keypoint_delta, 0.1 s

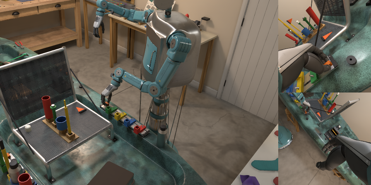R -247 758 1918, 17 95 26, -53 31 -79, 44, tips 15 17 125, 23 76 125, 7 76 126. L -150 1046 1425, -2 100 1, 69 0 72, 10, tips 16 -34 124, 24 -59 125, 7 -59 125. Base. Camera 1066, 4 55 83, 100 -6 0

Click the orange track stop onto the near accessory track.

R500500500498501496502499503t500500500i500500500m500500500 L500501500493500493507500507t501484494i498510496m499508496 B500500500
